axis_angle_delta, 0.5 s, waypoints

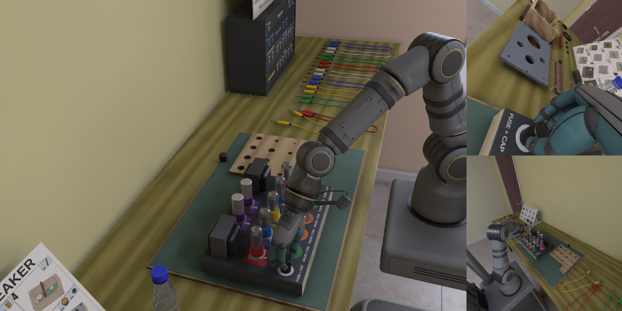R 356 350 82, -1 -1 -100, 39 92 -2, 16, tips 13 25 104, 18 53 105, 3 53 105. Base. Camera 194 988 781, 32 -77 -55, -94 -35 -5

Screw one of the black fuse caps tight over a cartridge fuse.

position: 0.1 0.2 -0.1; rotation: 0.00 -0.01 -1.00 47.5; gripper: 0.1; thumb: 0.1 1.0 -0.3; index: -0.1 -0.5 -0.2; middle: 0.0 -0.2 -0.1
base: 0.0 0.0 0.0
